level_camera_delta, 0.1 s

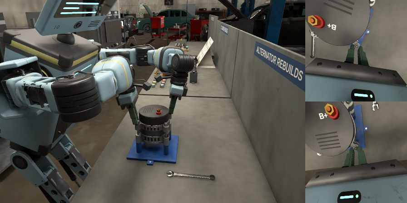R -75 396 775, 21 98 -3, -9 -1 -100, 12. L 71 396 866, -20 98 2, 9 0 100, 12. Base. Camera 1397, -1 38 92, 100 2 0

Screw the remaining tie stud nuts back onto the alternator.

R500501502501534500488 L498500497500533500488 B500500500
